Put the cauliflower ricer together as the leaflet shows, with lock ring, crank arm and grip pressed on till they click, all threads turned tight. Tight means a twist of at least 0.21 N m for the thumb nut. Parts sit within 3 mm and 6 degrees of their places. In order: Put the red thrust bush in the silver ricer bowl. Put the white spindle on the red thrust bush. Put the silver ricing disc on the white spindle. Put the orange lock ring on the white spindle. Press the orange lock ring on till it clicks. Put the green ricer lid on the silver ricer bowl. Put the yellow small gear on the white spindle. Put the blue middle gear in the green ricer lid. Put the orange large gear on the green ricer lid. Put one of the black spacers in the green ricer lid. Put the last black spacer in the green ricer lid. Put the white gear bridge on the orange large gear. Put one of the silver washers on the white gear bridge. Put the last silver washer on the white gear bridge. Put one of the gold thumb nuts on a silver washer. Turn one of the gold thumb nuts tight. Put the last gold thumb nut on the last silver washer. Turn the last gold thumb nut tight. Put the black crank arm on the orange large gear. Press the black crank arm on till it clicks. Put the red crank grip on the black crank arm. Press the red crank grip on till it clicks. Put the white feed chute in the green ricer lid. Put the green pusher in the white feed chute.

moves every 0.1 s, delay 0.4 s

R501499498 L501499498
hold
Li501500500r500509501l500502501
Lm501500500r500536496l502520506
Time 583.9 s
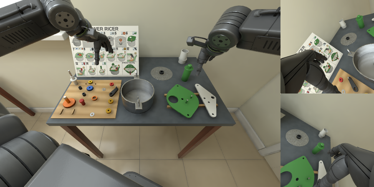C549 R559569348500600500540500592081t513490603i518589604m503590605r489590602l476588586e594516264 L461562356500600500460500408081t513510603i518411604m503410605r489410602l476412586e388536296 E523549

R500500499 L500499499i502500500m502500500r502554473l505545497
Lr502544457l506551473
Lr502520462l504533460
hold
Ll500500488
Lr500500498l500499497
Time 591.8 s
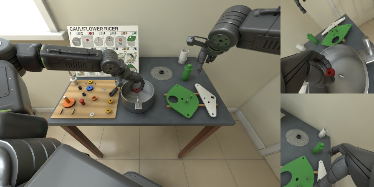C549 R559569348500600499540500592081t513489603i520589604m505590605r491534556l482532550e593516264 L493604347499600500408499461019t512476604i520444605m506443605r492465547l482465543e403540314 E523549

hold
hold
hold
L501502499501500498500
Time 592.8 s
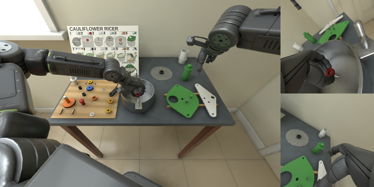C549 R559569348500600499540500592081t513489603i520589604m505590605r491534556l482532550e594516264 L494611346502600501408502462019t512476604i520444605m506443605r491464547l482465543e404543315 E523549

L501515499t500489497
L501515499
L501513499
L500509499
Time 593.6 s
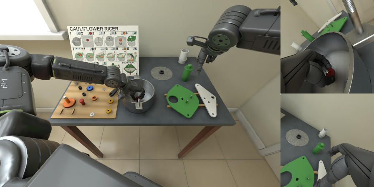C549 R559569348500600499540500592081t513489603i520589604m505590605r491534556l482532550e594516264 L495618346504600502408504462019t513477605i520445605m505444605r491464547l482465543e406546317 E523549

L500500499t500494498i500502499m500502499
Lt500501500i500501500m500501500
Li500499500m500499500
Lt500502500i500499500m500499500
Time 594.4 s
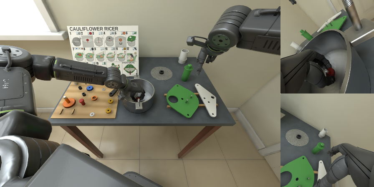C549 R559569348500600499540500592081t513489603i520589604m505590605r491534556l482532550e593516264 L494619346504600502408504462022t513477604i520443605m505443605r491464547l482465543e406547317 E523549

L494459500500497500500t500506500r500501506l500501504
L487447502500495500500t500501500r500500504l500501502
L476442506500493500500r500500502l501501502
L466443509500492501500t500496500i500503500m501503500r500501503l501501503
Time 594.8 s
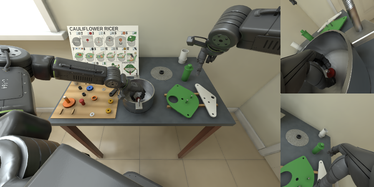C549 R559569348500600499540500592081t513489603i520589604m505590605r491534556l482532550e594516264 L494618346504600502408504462033t513483604i520438605m505437605r491465548l482465544e405547316 E523549

L457447513499491501500t500497500i500501500m501501500
L450453514499490501500t500493499i499503499m500503499r500500501l500500501
L445458516499490501500t499500500i500501500m500501500r500500501l500500501
L442463517499489501500t500497500i500502500m500502500l500499500
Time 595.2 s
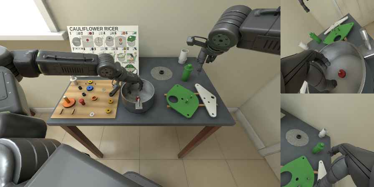C549 R559569348500600499540500592081t513489603i520589604m505590605r491534556l482532550e593516264 L491604348504600502410504458039t513486604i520435605m505435605r491465552l481467547e400544312 E523549

L439468518499489501500t500500501i500501501l501500500
L437472519500488501500t500498500
L436475519500488501500t500493499i500503500m500504500r500500499l500500499
L435479519499488501500t500501500i500501500m500501500r501500500l500500501
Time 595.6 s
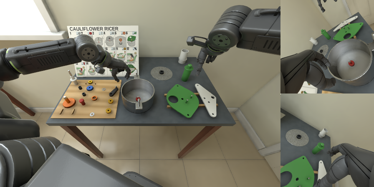C549 R559569348500600499540500592081t513489603i520589604m505590605r491534556l482532550e594516264 L474587353503600502415504447031t513482604i520438605m505438605r491466555l482468550e391545302 E523549

L434482520499488501500t500502500r500500501l500500501
L433485521499488501500r500500501
L432489521500488502500
L431493521500488502500
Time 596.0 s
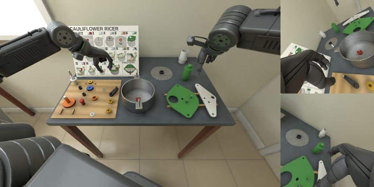C549 R559569348500600499540500592081t513489603i520589604m505590605r491534556l482532550e594516264 L454578359502600502423503437025t513478604i520440606m505441605r491466555l482467549e384549293 E523549

L431498521500489501500
Re500501501 L431502521499489501500e499505498
L432510520499490501500
L435517519500490501500
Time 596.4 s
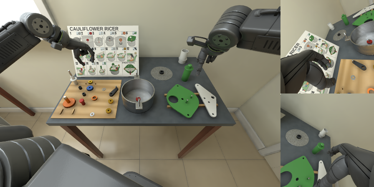C549 R559569348500600499540500592081t513489603i520589604m505590605r491534556l482532550e594516264 L433574366502600501431502427029t513481604i520440606m505440605r492466556l482467550e382552288 E523549

L444530516500491502500
L456540513500492502500
L471543508500494502500
L485538504
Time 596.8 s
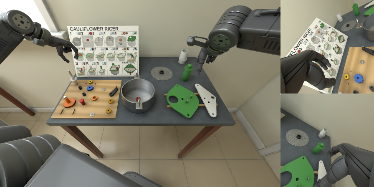C549 R559569348500600500540500592081t513489603i520589604m505590605r491534556l482532550e594516264 L412575373502600500440501420029t513481604i520440606m505440605r492466556l482467550e381554286 E523549

L494526500
hold
hold
hold
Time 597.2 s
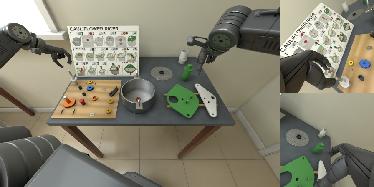C549 R559569348500600499540500592081t513489603i520589604m505590605r491534556l482532550e594516264 L398587378501600500446500416029t513481604i520440606m505440605r492466556l482467550e381554286 E523549

L500500499
hold
L500501499
L501511498
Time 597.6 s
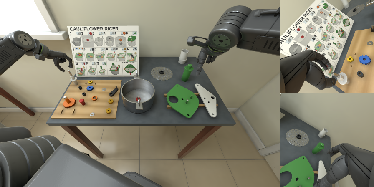C549 R559569348500600499540500592081t513489603i520589604m505590605r491534556l482532550e594516264 L397592378500600500447500415029t513481604i520440606m505440605r492466556l482467550e381555285 E523549

L501522498
L501531497
L500533498
L500530498
L500524498
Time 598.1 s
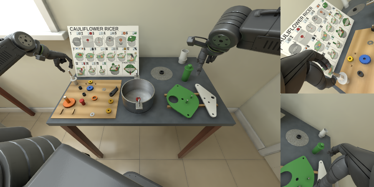C549 R559569348500600499540500592081t513489603i520589604m505590605r491534556l482532550e594516264 L397593378500600500447500415029t513481604i520440606m505440605r492466556l482467550e381555285 E523549

L501515498
L501508498
hold
Lt500498500i500504500m500502500
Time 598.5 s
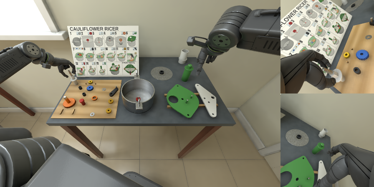C549 R559569348500600499540500592081t513489603i520589604m505590605r491534556l482532550e594516264 L397604378500600500447500415029t513481604i520440606m505440605r492466556l482467550e381556285 E523549

Lt500495500i500506500m500505500
Li500506499
Lt500496500i500506499m500505500
Lt500497500i500505500m500505500
